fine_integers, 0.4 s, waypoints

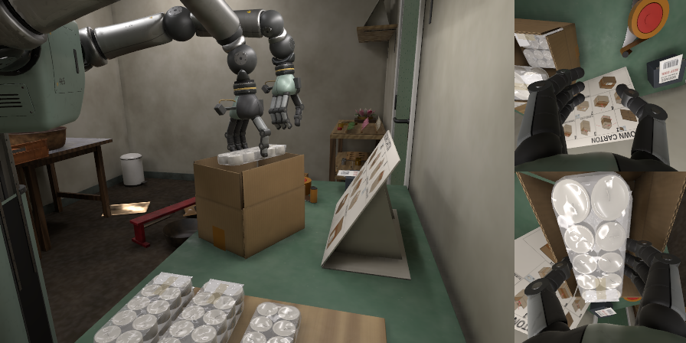R 575 -54 246, 5 -7 -100, -55 83 -9, 73, tips 0 -50 145, 23 41 146, 0 41 146, -23 41 146. L 731 101 295, 8 -10 -99, 83 56 1, 48, tips 0 34 145, 23 -32 147, 0 -32 147, -23 -32 146. Base. Camera 429 -936 427, 17 95 -26, 98 -19 -3
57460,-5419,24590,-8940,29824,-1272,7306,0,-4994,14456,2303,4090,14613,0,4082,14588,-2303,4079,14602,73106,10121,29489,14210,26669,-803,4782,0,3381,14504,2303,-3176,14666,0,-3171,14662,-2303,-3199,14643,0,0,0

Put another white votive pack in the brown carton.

58503,-6690,12366,-8661,28988,-4270,5851,0,-2098,14107,2303,2651,14464,0,2563,14421,-2303,2557,14433,73173,10310,29419,14208,26672,-817,4806,0,3418,14510,2303,-3200,14670,0,-3181,14704,-2303,-3217,14648,-3,-1,-1
